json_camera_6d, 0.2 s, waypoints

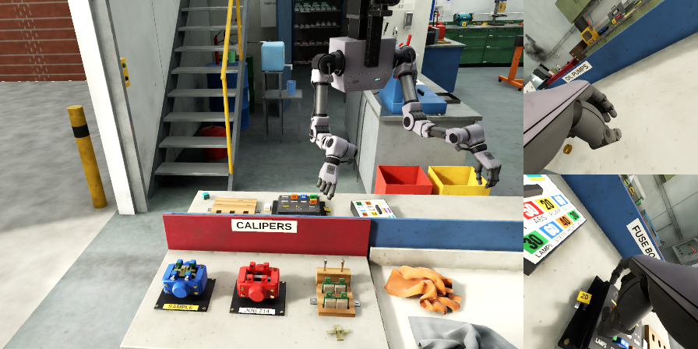R 276 91 1594, -26 85 46, -12 45 -89, 26, tips 15 18 108, 23 75 110, 5 44 74, -11 40 66, -27 38 59. L 953 39 1577, 8 93 36, -34 -31 89, 20, tips 15 -29 124, 22 -65 125, 5 -64 125, -11 -40 66, -27 -38 59. Base. Camera 884, -3 -89 -45
{"right": {"position": [0.276, 0.091, 1.594], "rotation": [0.958, 0.286, 0.020, -0.116, 0.451, -0.885], "gripper": 0.026, "thumb": [0.015, 0.018, 0.108], "index": [0.023, 0.075, 0.110], "middle": [0.005, 0.044, 0.074], "ring": [-0.011, 0.040, 0.066], "little": [-0.027, 0.038, 0.059]}, "left": {"position": [0.953, 0.039, 1.577], "rotation": [-0.937, 0.194, -0.292, -0.341, -0.313, 0.887], "gripper": 0.020, "thumb": [0.015, -0.029, 0.124], "index": [0.022, -0.065, 0.125], "middle": [0.005, -0.064, 0.125], "ring": [-0.011, -0.040, 0.066], "little": [-0.027, -0.038, 0.059]}, "base": [0.000, 0.000, 0.000]}

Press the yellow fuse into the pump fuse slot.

{"right": {"position": [0.277, 0.128, 1.614], "rotation": [0.933, 0.347, 0.095, -0.081, 0.459, -0.885], "gripper": 0.028, "thumb": [0.015, 0.017, 0.108], "index": [0.023, 0.076, 0.110], "middle": [0.005, 0.044, 0.074], "ring": [-0.011, 0.040, 0.066], "little": [-0.027, 0.038, 0.059]}, "left": {"position": [0.953, 0.039, 1.577], "rotation": [-0.937, 0.195, -0.291, -0.341, -0.313, 0.886], "gripper": 0.021, "thumb": [0.015, -0.029, 0.124], "index": [0.022, -0.065, 0.126], "middle": [0.005, -0.064, 0.125], "ring": [-0.011, -0.040, 0.066], "little": [-0.027, -0.038, 0.059]}, "base": [0.000, 0.000, 0.000]}
